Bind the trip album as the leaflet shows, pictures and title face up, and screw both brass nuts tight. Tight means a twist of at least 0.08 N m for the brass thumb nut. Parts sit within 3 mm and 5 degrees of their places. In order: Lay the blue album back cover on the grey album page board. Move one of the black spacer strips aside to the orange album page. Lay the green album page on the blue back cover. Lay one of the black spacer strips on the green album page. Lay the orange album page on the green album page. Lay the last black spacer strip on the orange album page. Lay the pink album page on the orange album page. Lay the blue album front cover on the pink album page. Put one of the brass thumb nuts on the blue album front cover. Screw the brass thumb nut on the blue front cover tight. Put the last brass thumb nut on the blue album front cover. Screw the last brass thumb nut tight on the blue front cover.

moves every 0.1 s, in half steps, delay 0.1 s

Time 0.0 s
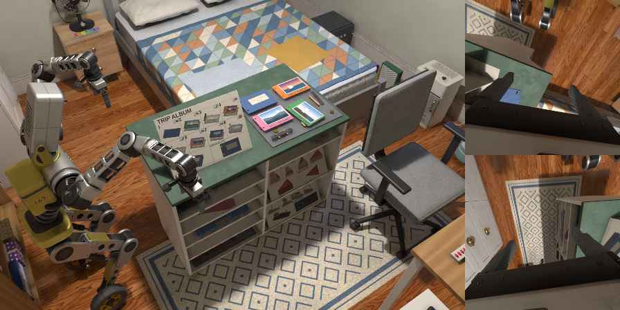C549 R451815463500600500435500576110e394776504 L340794591500600500435500576110e276765611

hold
R500496500 L500496500
R500486500e500486500 L500486500e500486500
R500470500e500470500 L500470500e500470500
R500456500e500458500 L500458500e500458500
R500448500e500454498 L500448500e502454498
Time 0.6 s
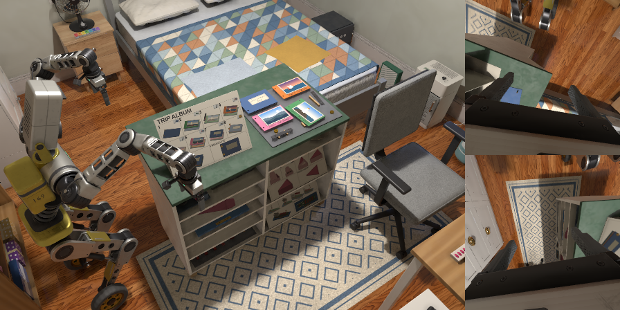C549 R451809463500600500435500576110e393770504 L340788591500600500435500576110e276760611

R500448500e499454496 L500448500e502454498
R500456498e500456498 L500454500e500458498
R500460498e500460500 L500460500e500460500
R500460500e500460500 L500462500e500460500
R500462500e500460500 L500462500e500460500
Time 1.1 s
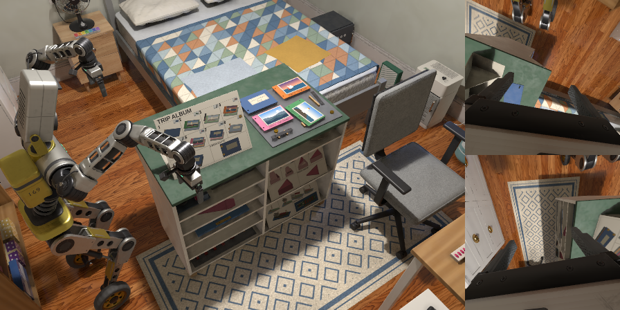C549 R451796463500600500435500576110e393759503 L340775591500600500435500576110e276748610

R500462500e500460502 L500462500e500460500
R500460500e500460502 L500460500e500458500
R500458500e500458500 L500458500e500458500
R500462500e500460500 L500460500e500460502
R500470500e501462504 L500470500e499464504
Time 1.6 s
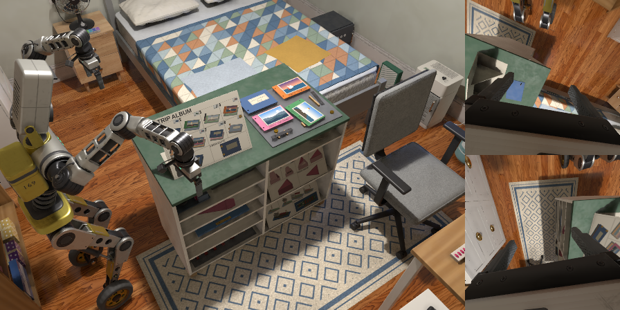C549 R451786463500600500435500576110e393748503 L340765591500600500435500576110e276737610

R500484500e501476504 L500486500e497476505
hold
hold
hold
hold
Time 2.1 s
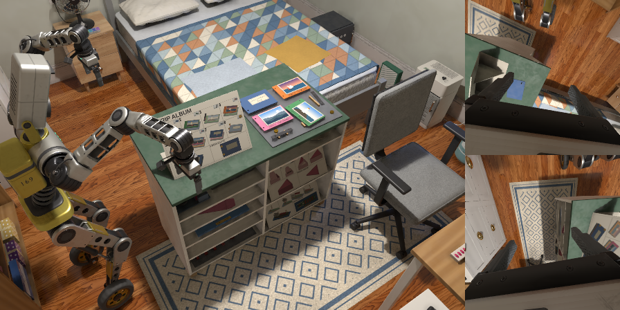C549 R451784463500600500435500576110e394745504 L340763591500600500435500576110e276734611

R491502473491506504500 L500498500
R479504443477512508500
R463500411464518515500
R449490394457524519500
R440476391453526519500
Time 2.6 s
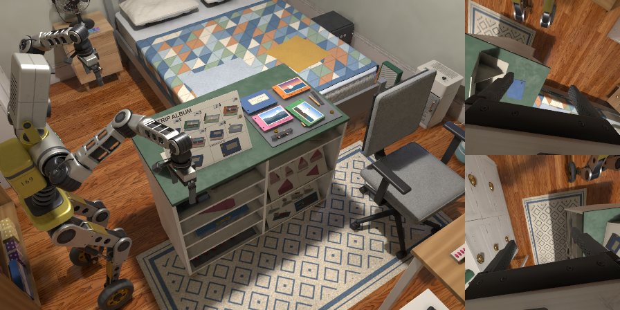C549 R442783443487596474447515583110e397750503 L340763591500600500435500576110e276734611

R434462399451526520500
R428446412449528522500e512530500
R425434427449528520500
R424422441450528518500
R421412458450530518500
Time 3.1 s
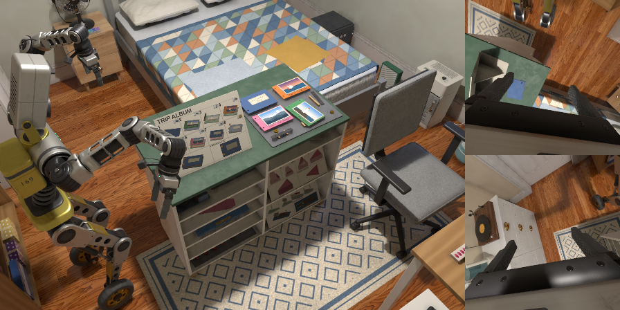C549 R422766423461572442463545581110e400758503 L340763591500600500435500576110e276734611

R420404477450532518500
R420400495450532516500
R419398515452534513500e500526510
R419400534451534511500 L502504502500500500492
R419402554453534509500 L517520503502500498500
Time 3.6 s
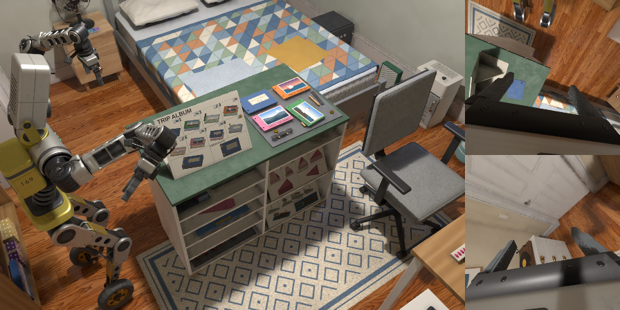C549 R401740426435537434478574563110e401765505 L340763591500600500435500576102e276735611

R420408570452536507500 L534542506503500495500
R423418586456538504500e496528513 L550564507505502495500
R425428598458538502500e496526513 L563576508505502493500
R429442609459538498500e494532513 L567582510507502493500
R433458617460536495500e494534513 L567584510506500491500
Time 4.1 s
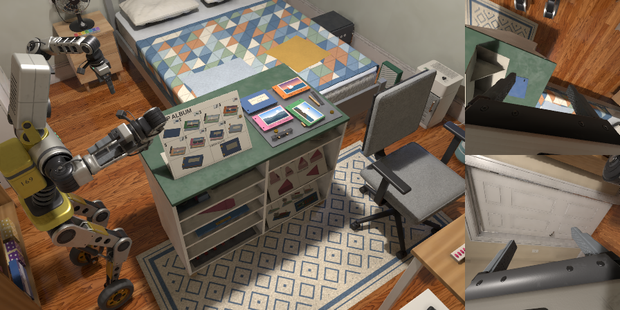C549 R383722448416514447492593537110e401773508 L353780593505600504436500577102e284740613

R436474622462536493500e496532511 L567584510506500491500
R437488626463536489500e498534509 L567582510506500491500
R441506629464536484500e495534507 L567584510506502491500
R446522631466536480500e492536510 L569584511506502491500
R449538628469536477500e495534505 L569582511507502493500
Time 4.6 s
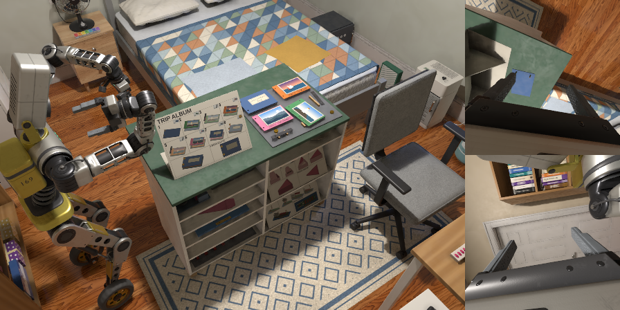C549 R366720482405511472510599504110e399782511 L371802596512599510437500577102e296748613

R454552623470536473500 L569582509506500491500
R463570617472534471500e517540470 L567584510506500491500
R471582612473534466500e533536441 L567582511508502490500
R481598601472534463500e543524418 L569582511508502490500
R491608591474532458500e544506410 L569582511506500491500
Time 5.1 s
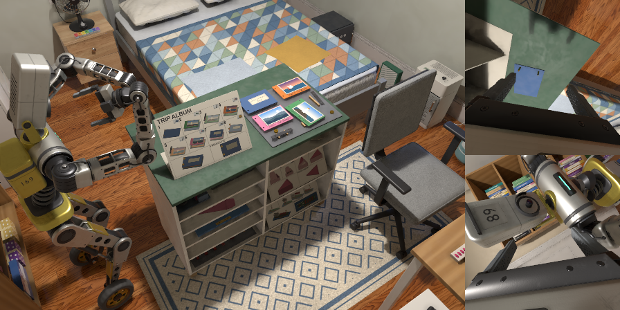C549 R357742514407538497537587468110e404791502 L391826598520597516437500578102e310759609

R505616578477530454500e541492405 L567582511506500491500
R518620564478528451500e535478406 L565584512506502491500
R533618545480526449500e529468407 L563584510506502491500
R546614530482524448500e521462419 L555582512507500493500
R561606513485522446500e514456424 L539568513
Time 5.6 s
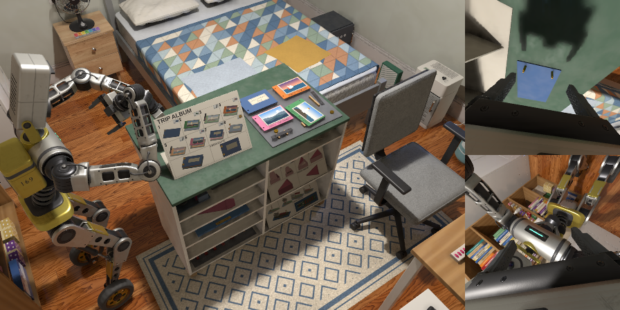C549 R362770527430571505557560445110e412786479 L405846601526594521438500578102e323775601

R575598500485520444500e510452423 L523550512
R586584483487520443500e503448420 L510526510
R594570472487518443500e498450425 L503510504500500498500
R602552460489516443500e492450426 L502500502
R605538451491514445500e486452427
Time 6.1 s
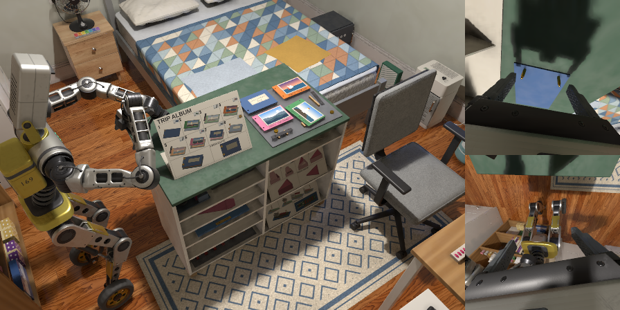C549 R389793521480598502567516428110e412773459 L409854603527594521438500578102e325780598

R589522452493512454500e484460436 L500500500
R566508463496510466500e485468452
R535500481e491484475
R511500494499502494500e497494493
hold
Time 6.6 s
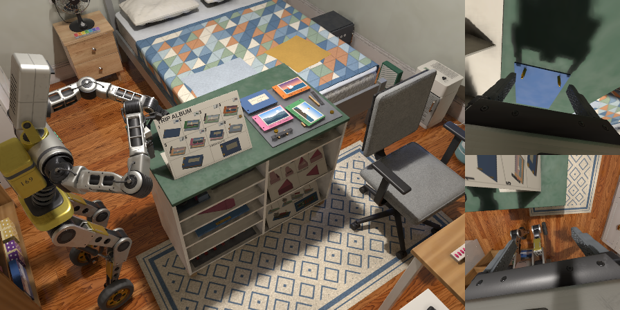C549 R400795515500600500565500424110e409767448 L409853602527594521438500578102e325780598

hold
hold
hold
R500500500 L504518501
L508534500
L508538500
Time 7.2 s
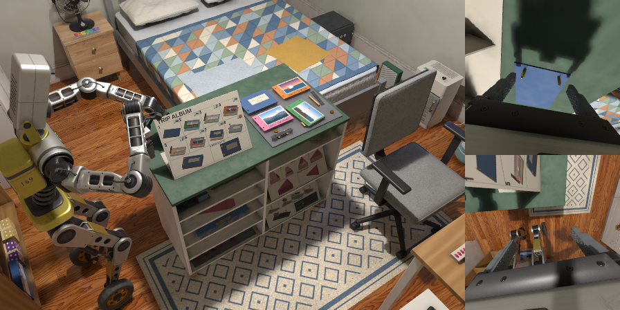C549 R400795515500600500565500424110e409767449 L409857603527594521438500578102e326783597

L509528504502502500500
L505516505
L502506502
hold
L500500500500500500473
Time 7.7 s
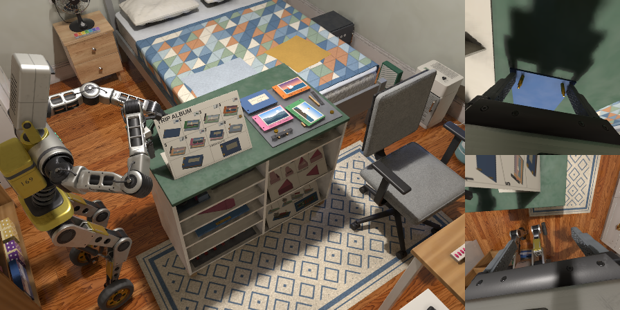C549 R400795515500600500565500424110e409767449 L411861603527594521439500579102e327786595

hold
hold
hold
hold
hold
L500478498
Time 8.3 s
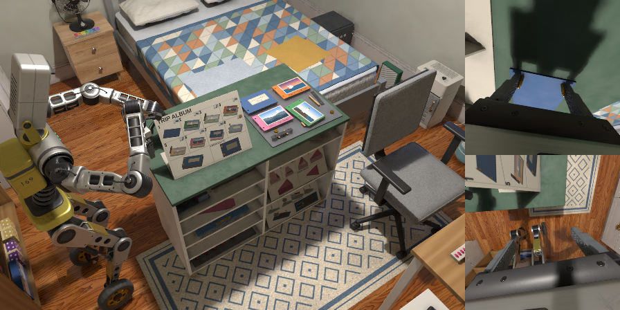C549 R400795515500600500565500424110e409767449 L411861603527594522439500579086e327786595

L498452498
Re500500500 L490424500500510500500e481444528
L477410498500522500500e467430541
L461408497500532500500
L444414496500538500500
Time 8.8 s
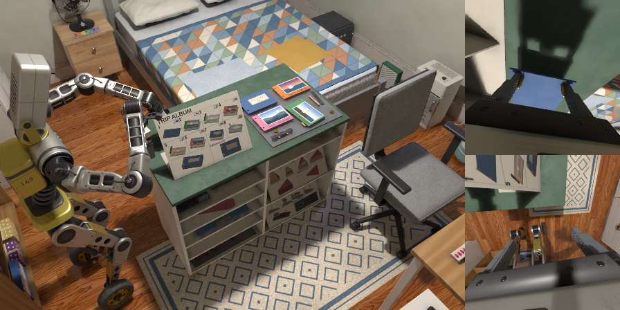C549 R400795515500600500565500424110e409767448 L404840602530594516453500588086e320773603

L430424495500538500500
L422430495500538500500
L420432495500538500500e415460547
L420432495500540500500e414462539
L419432493500540500500
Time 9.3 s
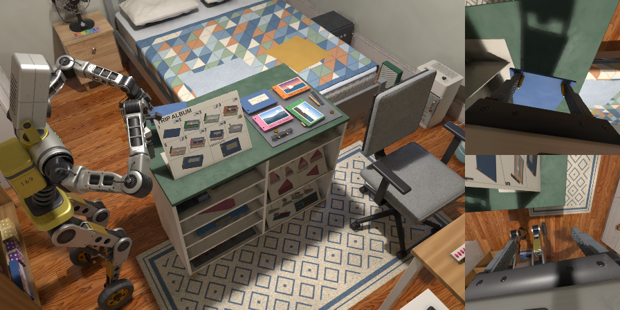C549 R400795515500600500565500424110e409767448 L384822601535594505487499599086e298761617

L419432493498538502500
L420434495498538502500
L420434495500538500500
L418432495500538500500
L417432494500540500500
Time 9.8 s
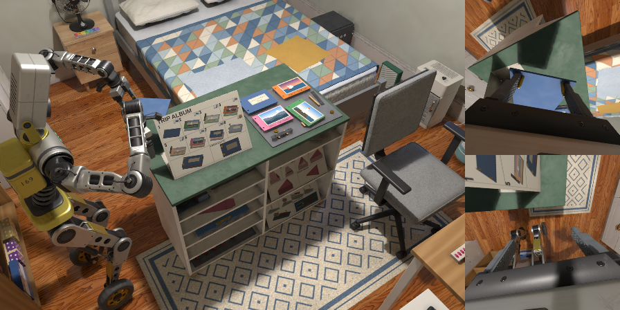C549 R400795515500600500565500424110e409767448 L362804600534594493522500598086e276757623

L419432493500540500500e425490502
L417434494500538500500
L418432495500538500500
L422436497500538500500
L436446496498532500500
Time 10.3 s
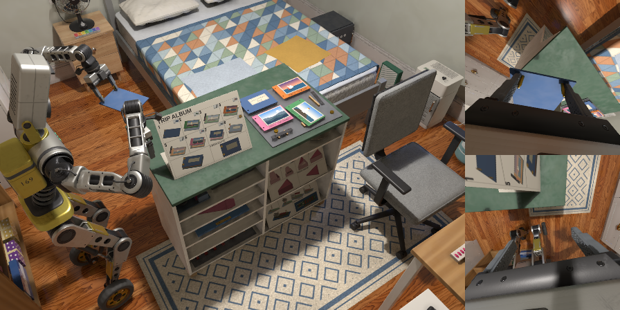C549 R400795515500600500565500424110e409767448 L341787599530594482554499584086e259756623

L453460497498524500500
L473478499
L490492500500504500500
hold
hold
